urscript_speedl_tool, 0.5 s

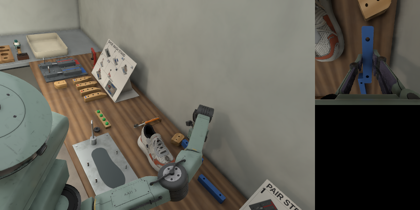R 286 834 734, 1 100 1, 85 -1 52, 23. Base. Camera 916, 8 61 79, 99 -13 0

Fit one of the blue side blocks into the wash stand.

speedl(in_tool([0.007, -0.194, -0.141, 0.01, 0.00, -0.02]), a=5)
rq_move(230)
set_base([0.000, 0.000, 0.000])
